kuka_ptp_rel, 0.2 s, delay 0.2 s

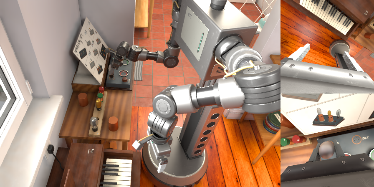R joints -1 -3 15 106 15 -80 -14, 462 -375 884, 39 -12 -91, -30 -95 -1, 39. L joints -43 130 24 114 -54 16 142, 450 446 1169, 0 0 -100, 0 -100 0, 110. Torso joints 923. Base. Camera 670 821 1941, -24 -65 -73, -96 28 6

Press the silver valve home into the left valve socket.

R: PTP_REL {A1 -0.07, A2 -0.41, A3 0.45, A4 -0.62, A5 -0.34, A6 0.83, A7 -0.20}
R: GRIP(29.3)
L: PTP_REL {A1 0.02, A2 0.01, A3 0.01, A4 0.06, A5 -0.01, A6 -0.02, A7 0.06}
